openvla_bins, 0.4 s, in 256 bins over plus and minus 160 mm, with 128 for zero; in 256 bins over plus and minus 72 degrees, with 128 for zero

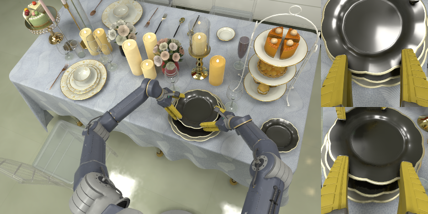R 262 58 1318, -47 -10 88, 65 -71 27, 100. L 113 4 1374, 70 42 58, -16 88 -45, 103. Camera 1278, -14 -47 -87

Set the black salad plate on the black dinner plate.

128 131 133 128 128 128 220 127 131 133 128 128 128 231
